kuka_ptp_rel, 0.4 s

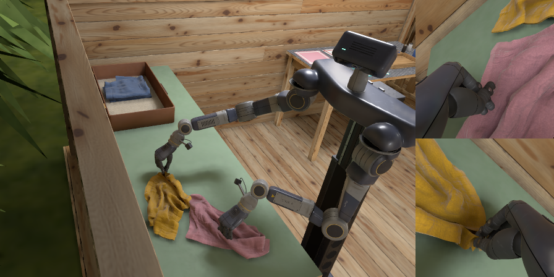R joints 54 55 -74 43 73 -42 -28, 607 -424 33, -1 4 -100, 99 12 -1, 0, tips 21 42 125, 23 55 127, 5 40 122, -13 47 122, -27 49 109. L joints -1 15 -40 86 -19 -72 52, 481 21 41, 1 -1 -100, -99 -13 -1, 0, tips 36 -65 112, 20 -37 120, 5 -36 118, -13 -47 121, -28 -49 109. Torso joints 664. Base. Camera 992 843 1165, -35 -74 -58, -92 37 9

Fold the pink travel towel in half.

L: PTP_REL {A1 -0.02, A2 0.00, A3 0.05, A4 -0.01, A5 0.01, A6 0.02, A7 -0.02}
L: SET_thumb({thumb_x -1.3, thumb_y 1.7, thumb_z 4.0})
L: SET_index({index_x 0.4, index_y -1.4, index_z 1.6})
L: SET_middle({middle_x 0.0, middle_y 0.9, middle_z 0.0})
